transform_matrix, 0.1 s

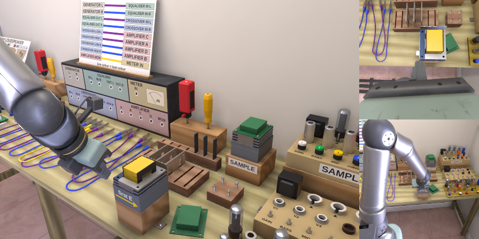R 367 -239 155, 51 5 -86, 10 -100 0, 0. Camera 22 -727 539, 72 56 -41, 61 -79 -3
matrix: 0.852 0.097 0.514 0.367 0.082 -0.995 0.052 -0.239 0.517 -0.002 -0.856 0.155; gripper: 0.000

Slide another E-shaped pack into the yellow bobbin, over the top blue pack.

matrix: 0.828 0.255 0.499 0.373 0.217 -0.967 0.134 -0.225 0.517 -0.002 -0.856 0.172; gripper: 0.040
